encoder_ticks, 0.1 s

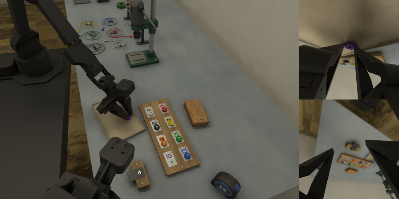R joints 50 1 109 0 55 0, 318 -163 160, 17 20 -96, -77 64 0, 66. L joints 43 20 123 -3 0 2, 402 157 19, 44 -41 -80, 68 73 0, 21. Camera 360 -272 612, 18 63 -76, 97 -22 4
2616,2060,3286,2049,2671,2046,66,2532,2278,3442,2019,2052,2073,21

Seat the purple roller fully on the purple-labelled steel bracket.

2616,2060,3286,2049,2671,2046,66,2532,2278,3442,2007,2052,2085,11
